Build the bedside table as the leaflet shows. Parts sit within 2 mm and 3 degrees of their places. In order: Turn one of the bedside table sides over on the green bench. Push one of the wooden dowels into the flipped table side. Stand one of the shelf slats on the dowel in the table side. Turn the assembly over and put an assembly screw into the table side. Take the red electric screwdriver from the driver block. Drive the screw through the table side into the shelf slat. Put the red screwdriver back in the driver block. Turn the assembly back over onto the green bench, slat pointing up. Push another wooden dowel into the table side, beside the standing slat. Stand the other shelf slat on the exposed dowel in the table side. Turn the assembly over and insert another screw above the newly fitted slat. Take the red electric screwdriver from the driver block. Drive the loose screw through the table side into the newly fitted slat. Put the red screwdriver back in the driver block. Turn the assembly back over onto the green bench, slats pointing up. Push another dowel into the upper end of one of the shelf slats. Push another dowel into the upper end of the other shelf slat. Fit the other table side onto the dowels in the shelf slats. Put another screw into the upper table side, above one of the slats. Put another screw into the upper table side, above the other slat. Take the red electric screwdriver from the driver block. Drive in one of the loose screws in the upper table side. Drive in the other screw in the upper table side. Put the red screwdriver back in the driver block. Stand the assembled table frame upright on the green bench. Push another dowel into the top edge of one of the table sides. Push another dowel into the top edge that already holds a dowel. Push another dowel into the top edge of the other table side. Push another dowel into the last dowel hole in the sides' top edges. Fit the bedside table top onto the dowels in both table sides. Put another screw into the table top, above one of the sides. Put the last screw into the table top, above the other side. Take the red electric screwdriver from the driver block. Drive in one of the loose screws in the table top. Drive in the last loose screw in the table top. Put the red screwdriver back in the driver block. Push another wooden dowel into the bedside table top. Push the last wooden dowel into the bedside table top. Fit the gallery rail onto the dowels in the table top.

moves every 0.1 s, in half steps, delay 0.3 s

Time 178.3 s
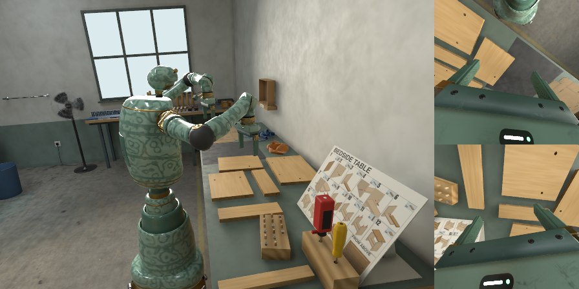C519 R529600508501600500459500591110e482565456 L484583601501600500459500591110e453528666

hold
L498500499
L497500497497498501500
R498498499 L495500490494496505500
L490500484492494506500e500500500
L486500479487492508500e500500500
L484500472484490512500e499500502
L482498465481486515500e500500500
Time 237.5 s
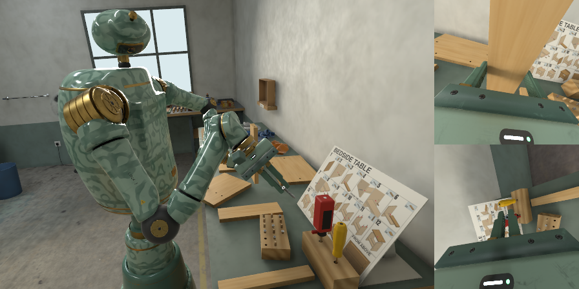C519 R541582390566571473425566490009e464593372 L534613510596526511512500401076e476557562

B488464578
B489464578
B489465576
B489467572
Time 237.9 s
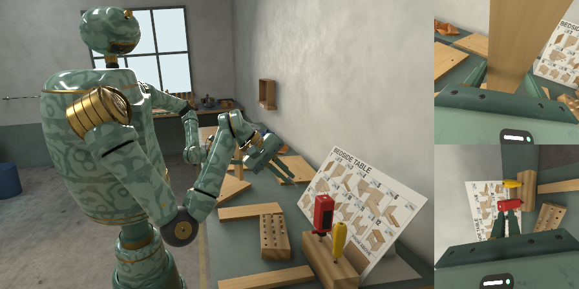C519 R547582404570571488429566474009e476593370 L514612520591526532534500406076e445557558

B490469566
B491473559
B492477551
B493481541
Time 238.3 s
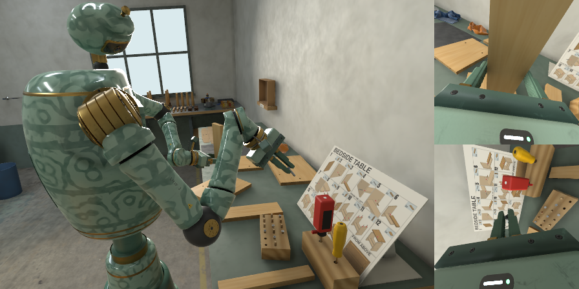C519 R551582417571571503436566460009e486593370 L495612524583526550552500414076e423557550

B495486530
B497492519
hold
hold
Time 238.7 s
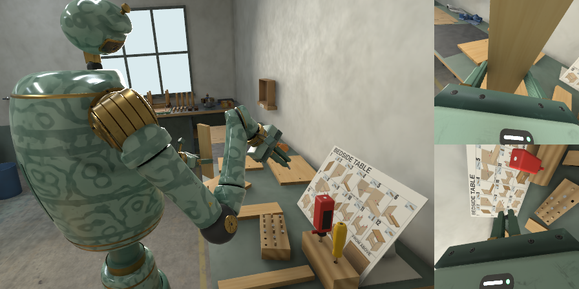C519 R551582429570571514443566451009e495593371 L479612525574526562565500424076e405557539

hold
hold
hold
L498528499
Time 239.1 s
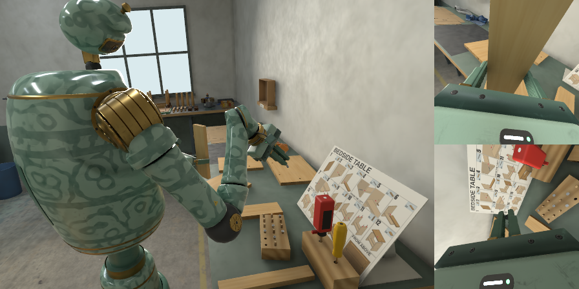C519 R551582431569571516445566449009e497593372 L476613525572526565567500426076e401557536

L497554501
L497540501
hold
hold
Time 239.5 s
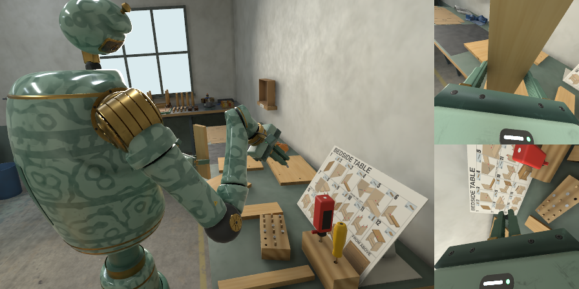C519 R551582431569571516445566449009e497593372 L476617525572526565567500426076e402560535

hold
hold
hold
hold
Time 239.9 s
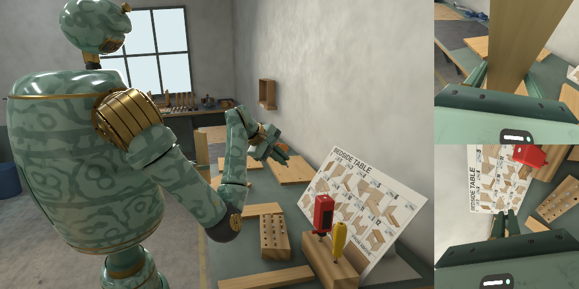C519 R551582431569571516445566449009e497593372 L476620525572526565567500426076e402561534

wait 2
L501506503
L501512504502498501500
L500514506
L501514504502498501500
L499514502
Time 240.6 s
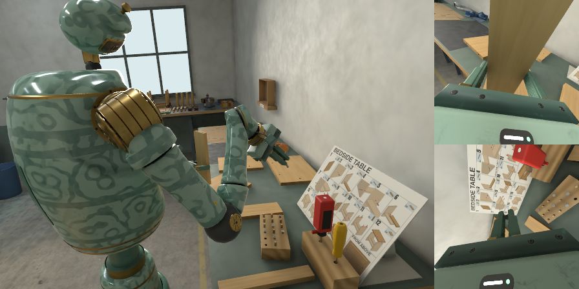C519 R551582431569571516445566449009e497593372 L476622526571525565567501426076e403562534

L500510500
L500508500
L499506497
L498502499500500500500
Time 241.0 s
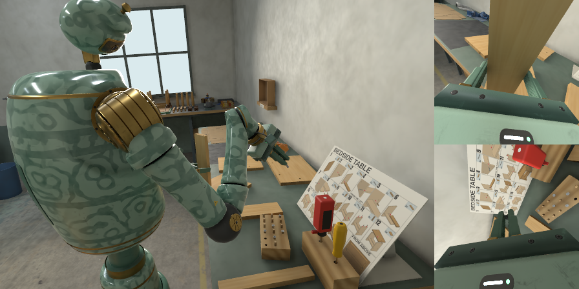C519 R551582431569571516445566449009e497593372 L476624527571525566568501427076e403563533

hold
hold
hold
L500508500
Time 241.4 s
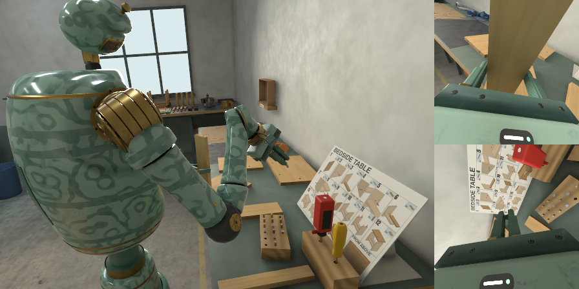C519 R551582431569571516445566449009e497593372 L476625527571525566568501427076e404564532

L500514500
L500522500e513506493
L500528500
L502530501
L500530500
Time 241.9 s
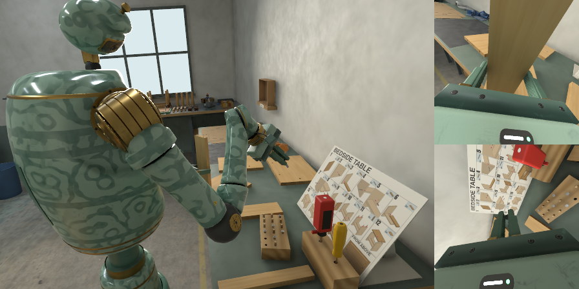C519 R551582431569570516445566449009e497593372 L476626527571525566568501427076e404565532

L500526500
hold
L500524500
hold
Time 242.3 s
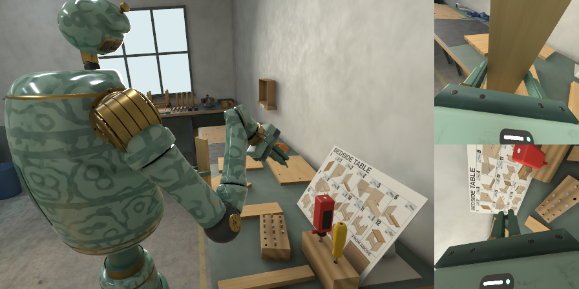C519 R551582431569570516445566449009e497593372 L476629527571522567568501427076e405567530

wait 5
L500512500
L498502499494500506510
L499500497494500506508
hold
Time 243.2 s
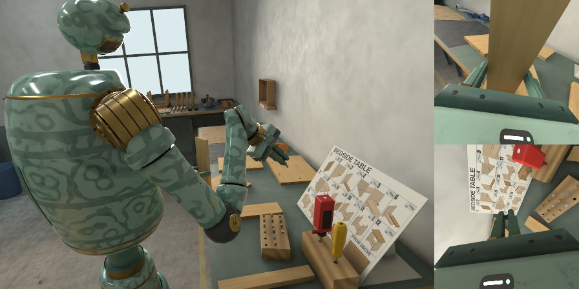C519 R551582431569570516445566449009e497593372 L476629527571522567568502427076e405567530

hold
L500502500
L505518506496500505500
L510536509491500510500
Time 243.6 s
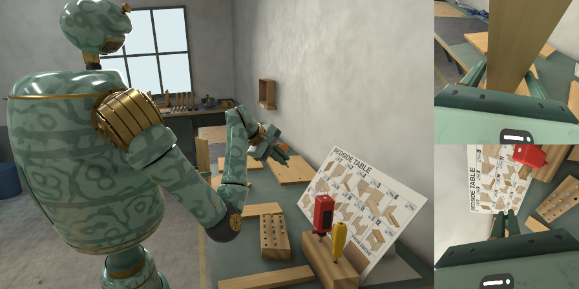C519 R551582431569571516445566449009e497593372 L476629527571525566568501427084e405566531

L516552516487500515500
L519562519484500516500e517504493
L519564519484500516500e516506490
L516560516484500516500e514510488
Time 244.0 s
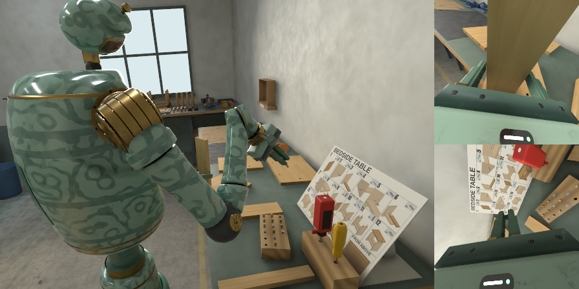C519 R551582431569571516445566449009e497593372 L478634528569532565568502427084e406566531

L510542509e505512489
L502524501496502505500e496514492
L499510497
L498502499500500500500
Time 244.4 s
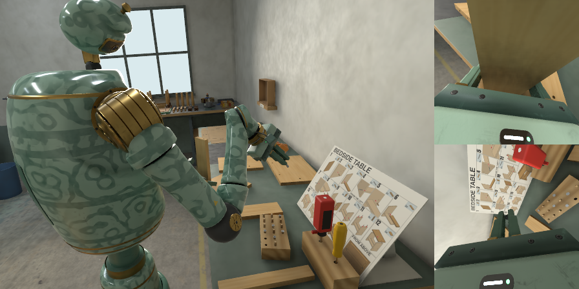C519 R551582431569571516445566449009e497593372 L482648533564546561568502427084e410568528

hold
L500500500500500500460
L500500500500500500460
L500500500500500500460
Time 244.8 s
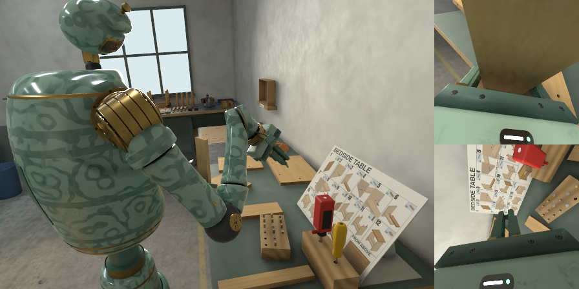C519 R551582431569571516445566449009e497593372 L482650533564547560568502427084e410569527

L498500499500500500490
L498500499500500500490
L498500499500500500490
hold
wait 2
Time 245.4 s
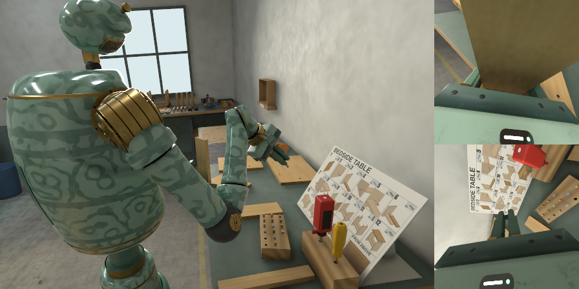C519 R551582431569571516445566449009e497593372 L482650533564547560568502426076e410569527

hold
L500478500
L500454500
L504426501499500497500
L502408501e479454533
L503402499e480450531
L502406501501502498500e480448529
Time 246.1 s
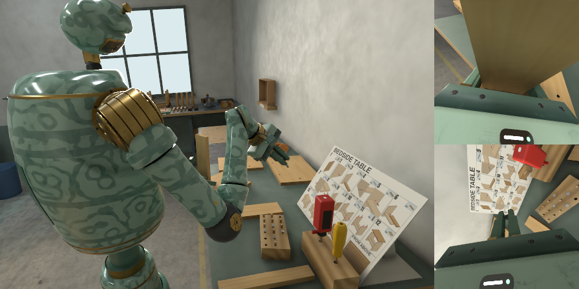C519 R551582431569571516445566449009e497593372 L481645533563549560568503426076e409567529

L497410501498502508500
L492416500495502515500
L488426498495502522500
L484440497496504526500
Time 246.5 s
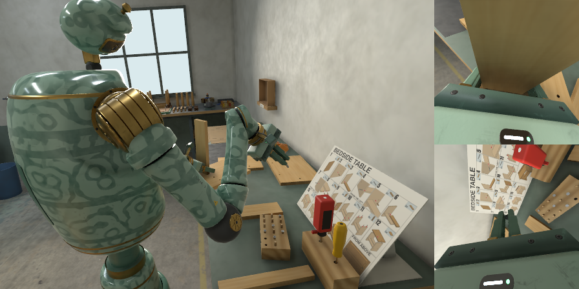C519 R551582431569571516445566449009e497593372 L480625532561553558567504426076e403553538

L483448495495504528500
L483452495494504527500
L485454493495506528500e505448506
L485456493495508528500e508450502
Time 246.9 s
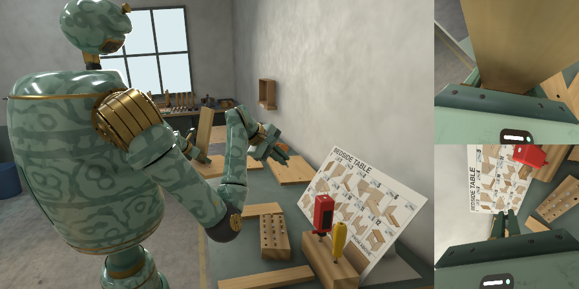C519 R551582431569571516445566449009e497593372 L476613531549568555563516424076e401541541

L487458494495508528500e508456500
L487458494495510528500e509458499
L490458493497512529500e511462497
L490462493498512527500e511464497
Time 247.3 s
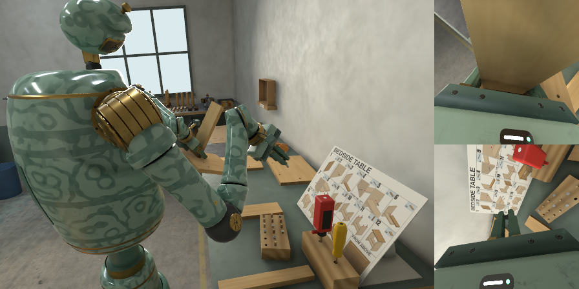C519 R551582431569571516445566449009e497593372 L473606530535580550554526420076e402532542

L492468493498510520500e512466495
L493474496500508515500
L497480497500504506500
hold
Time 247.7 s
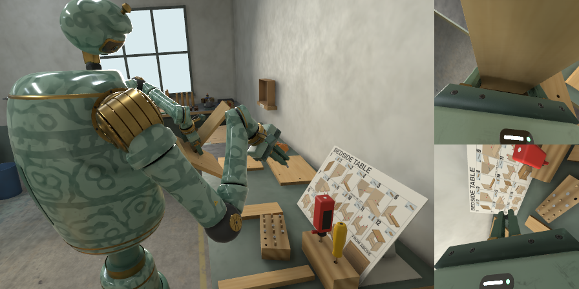C519 R551582431569571516445566449009e497593372 L470600529518588545538536415076e406523542

hold
hold
Le495510503
Le486536506
Le479554506
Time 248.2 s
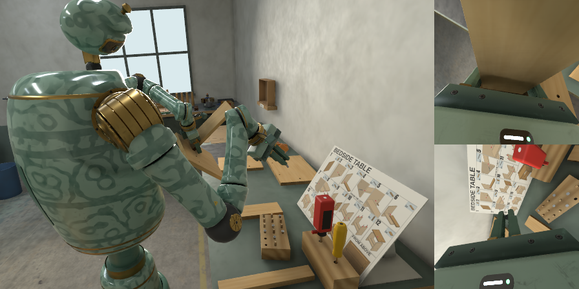C519 R551582431569571516445566449009e497593372 L469598529515588545535537414076e407521541

Le470574508
Le464594508
Le477566501
Le490528499
